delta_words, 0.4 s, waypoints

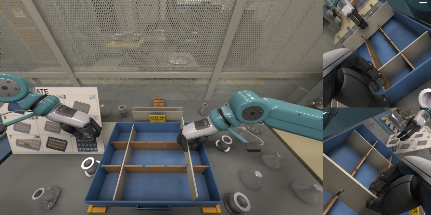R 93 364 198, -9 100 1, -99 -9 5, 0, tips 15 39 124, 24 52 125, 6 53 125. L -260 334 218, 0 100 -1, -100 0 -7, 16, tips 15 -31 125, 23 -62 126, 6 -62 125. Base. Head 0 41. Camera 1350, 0 66 75, 100 0 0

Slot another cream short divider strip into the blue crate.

R down 47 tipaway 0t502519493i497490496m500491496 L right 0 open 1t500501500i500499500m500500500
